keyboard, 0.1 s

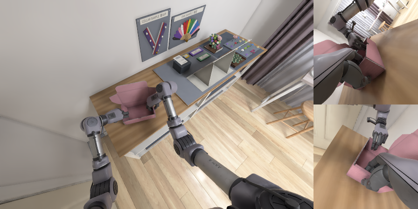R -25 675 339, 0 100 -3, -98 -1 -22, 3, tips 14 38 123, 21 56 123, 5 57 123, -12 43 56, -28 40 51. L -226 679 282, 19 89 42, -89 34 -31, 19, tips 15 -33 123, 22 -66 124, 5 -67 126, -12 -41 61, -27 -38 55. Base. Camera 1490, 0 87 49, 100 0 0

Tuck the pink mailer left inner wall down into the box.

R> x3 L> i1 l2 x15 thumb 0 -2 -1 ring 0 0 -1
